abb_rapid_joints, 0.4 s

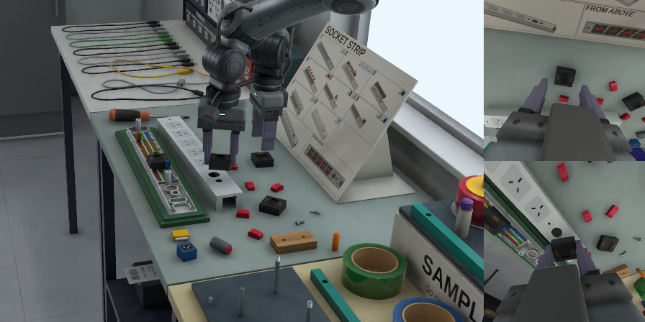R joints 65 -4 -126 99 -60 -30 127, 201 25 87, 0 0 -100, 92 -40 0, 43. L joints 40 32 -81 91 -69 -41 134, 342 139 64, -1 0 -100, -8 -100 0, 64. Torso joints 638. Base. Camera -280 -1317 786, 33 83 -44, 94 -34 5
T_ROB_R: MoveAbsJ [64.8,-4.5,-125.8,98.6,-60.4,-29.6,126.6], vmax, fine, tool0;
T_ROB_R: g_MoveTo 43.0;
T_ROB_L: MoveAbsJ [40.2,31.7,-80.9,91.3,-69.0,-40.6,133.9], vmax, fine, tool0;
T_ROB_L: g_MoveTo 64.0;
Set_torso [638.0];
Set_base [0.0,0.0,0.0];

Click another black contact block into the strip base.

T_ROB_R: MoveAbsJ [51.9,-14.9,-122.4,92.2,-70.7,-37.4,112.1], vmax, fine, tool0;
T_ROB_R: g_MoveTo 33.1;
T_ROB_L: MoveAbsJ [40.2,31.4,-81.1,90.6,-68.3,-41.0,133.2], vmax, fine, tool0;
Set_base [-0.1,0.0,0.0];
